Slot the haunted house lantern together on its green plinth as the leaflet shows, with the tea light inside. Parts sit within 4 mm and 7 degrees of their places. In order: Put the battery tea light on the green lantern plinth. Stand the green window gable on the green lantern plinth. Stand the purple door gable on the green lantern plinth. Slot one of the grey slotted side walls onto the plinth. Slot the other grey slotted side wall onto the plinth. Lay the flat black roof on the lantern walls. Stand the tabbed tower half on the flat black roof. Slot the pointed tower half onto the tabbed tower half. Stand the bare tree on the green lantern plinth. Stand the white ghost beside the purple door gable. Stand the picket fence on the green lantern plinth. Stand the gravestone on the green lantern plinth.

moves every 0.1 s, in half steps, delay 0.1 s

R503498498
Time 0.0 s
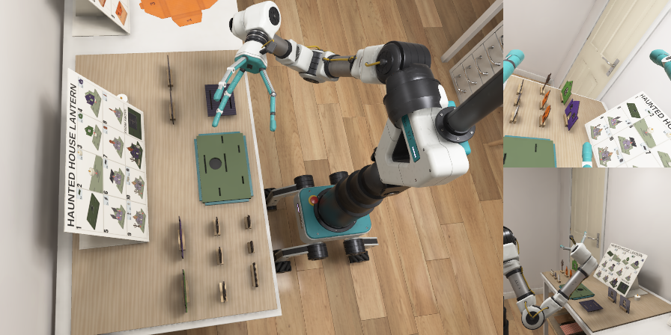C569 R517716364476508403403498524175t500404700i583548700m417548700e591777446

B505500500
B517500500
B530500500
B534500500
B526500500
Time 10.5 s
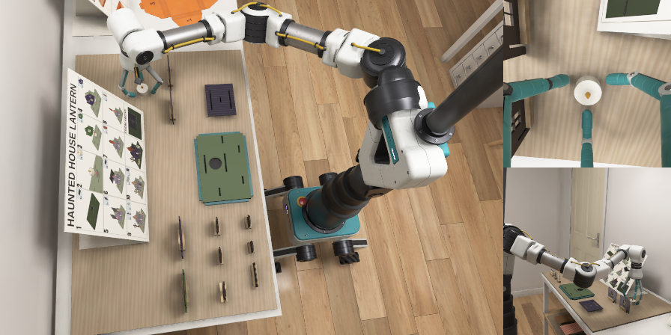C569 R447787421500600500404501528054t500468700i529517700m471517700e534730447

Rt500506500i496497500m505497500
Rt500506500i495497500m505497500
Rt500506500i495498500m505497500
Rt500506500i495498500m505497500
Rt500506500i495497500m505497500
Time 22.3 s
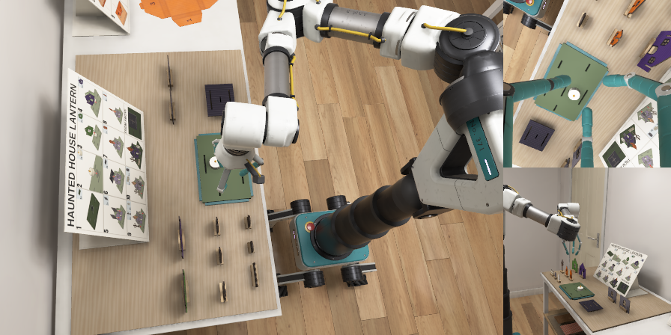C569 R515734332499600501401499488049t500469700i526515699m473516699e546682416

hold
hold
R493502473497500500500t500501499m501499500e488484491
R482508446494500499500e477482472
R468518412489500498500t500501500e469494448
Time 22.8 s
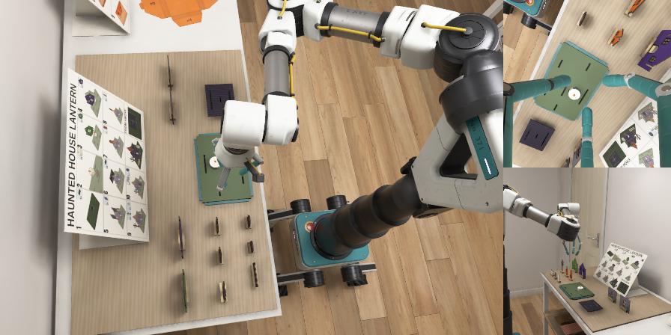C569 R515734333499600500401500488048t500469700i526515699m473515699e546682416

R459530391484500499500e473514433
R453538376479500498500
R450540371473500497500
R448542369469500498500
R447544368466500498500e499550424
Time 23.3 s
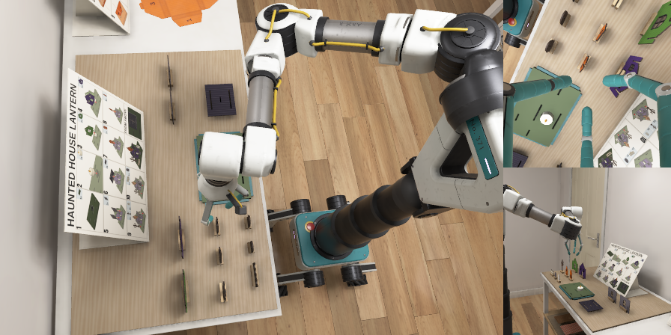C569 R506740310502599489401500487047t500470700i526515699m474515699e540684401

R448544369467500499500e502548419
R451546372469500498500i499500500e503542416
R452544381473500500500
R458544392477500499500
R465540409483502500500
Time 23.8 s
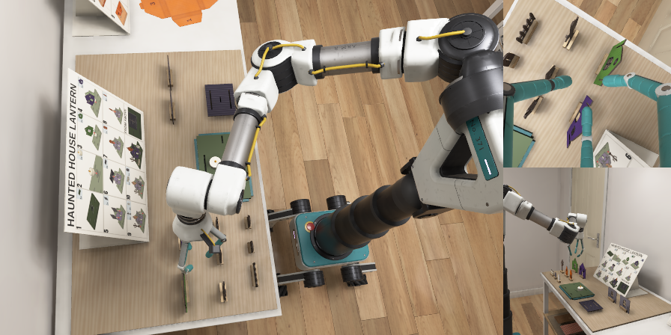C569 R495750281505594467401501487047t500470700i526515699m474515699e540692382

R471534424487502499500
R481530444491502502500
R490528466
R497520482497500502500
hold
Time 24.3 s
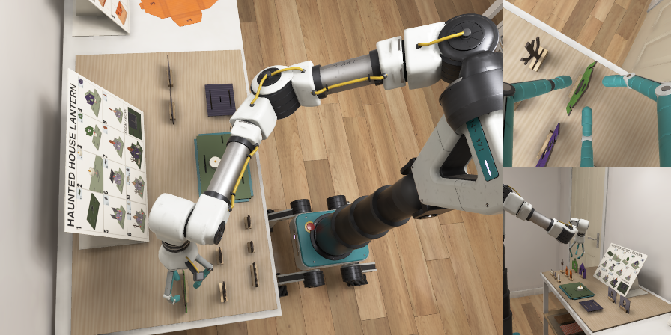C569 R489758265506591459401501487047t500470700i526515699m474515699e540695369

hold
hold
hold
R502516499t500505500i496497500m504498500
R502534499
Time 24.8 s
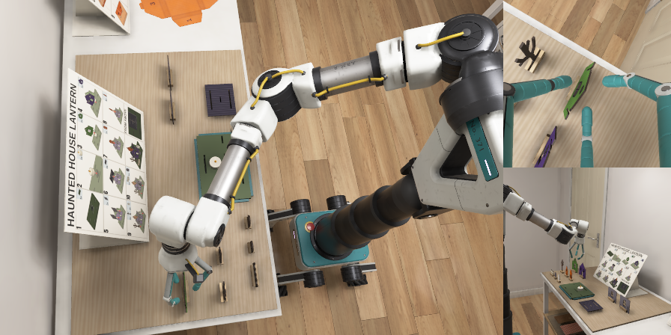C569 R489759264505591458401500487046t500471700i525515699m474515699e541695368

R502550499t500505500i496497500m504498500
R502548496t500505500i496498500m504498500
R503540498t500505500i496498500m504498500
R503530498t500505500i496498500m504498500
Rt500505500i496498500m504498500
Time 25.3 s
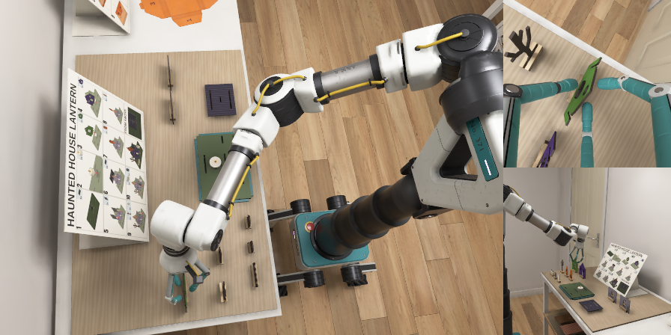C569 R489769264505591458401500487030t500480700i518511699m481511699e543698367

R502506499t500505500i496498500m504498500
Rt500505500i496498500m504498500
Rt500505500i496498500m504498500
Rt500505500i496497500m504498500
Rt500505500i496497500m504497500
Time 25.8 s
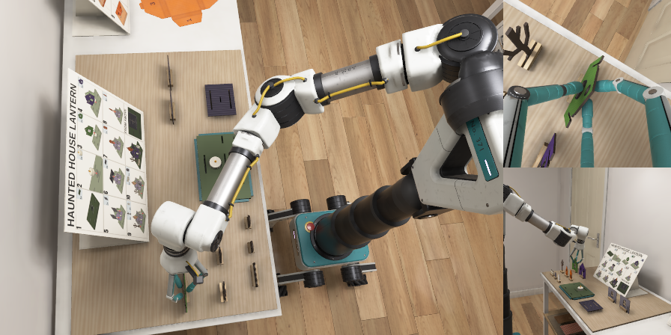C569 R489770264505591458401500487015t500488700i512508699m487508699e543699366

Rt500505500i496497500m504497500
Rt500505500i496498500m504497500
Rt500501500i501500500m504498500
Rt500503499i499498499m501499499
Rt500508497i492494497m506495497
